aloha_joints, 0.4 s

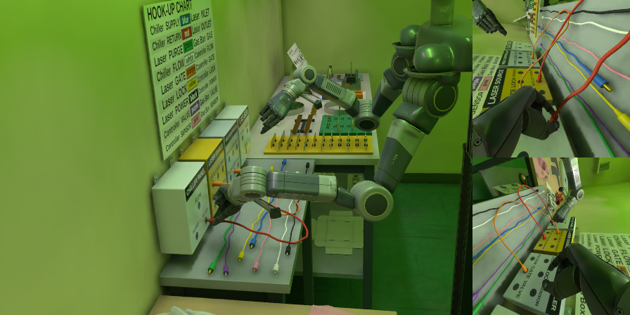R joints 46 46 -52 100 64 -72 -79, 566 -148 219, 70 0 -72, 0 100 0, 10, tips 15 29 124, 15 65 125, 7 43 74, -10 40 66, -22 39 60. L joints 33 39 -19 64 60 -74 -121, 640 269 84, 68 2 -73, -3 100 0, 4, tips 14 -33 125, 17 -58 126, 7 -45 63, -10 -43 56, -22 -42 51. Torso joints 647. Base. Camera 266 1499 730, 23 -91 -34, -97 -21 -8
[0.567, 0.672, -0.336, 1.123, 1.041, -1.292, -2.108, 0.04, 0.014, -0.033, 0.125, 0.017, -0.058, 0.126, 0.007, -0.045, 0.063, -0.010, -0.043, 0.056, -0.022, -0.042, 0.051, 0.803, 0.806, -0.912, 1.744, 1.112, -1.257, -1.385, 0.10, 0.015, 0.029, 0.124, 0.015, 0.065, 0.125, 0.007, 0.043, 0.074, -0.010, 0.040, 0.066, -0.022, 0.039, 0.060, 0.647, 0.000, 0.000, 0.000]

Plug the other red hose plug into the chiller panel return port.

[0.560, 0.686, -0.334, 1.100, 1.044, -1.284, -2.112, 0.00, 0.017, -0.051, 0.119, 0.019, -0.041, 0.120, 0.007, -0.045, 0.063, -0.011, -0.043, 0.056, -0.021, -0.041, 0.051, 0.802, 0.807, -0.912, 1.742, 1.113, -1.256, -1.386, 0.10, 0.015, 0.029, 0.125, 0.016, 0.064, 0.126, 0.006, 0.043, 0.075, -0.010, 0.040, 0.066, -0.021, 0.039, 0.060, 0.647, 0.000, 0.000, 0.000]
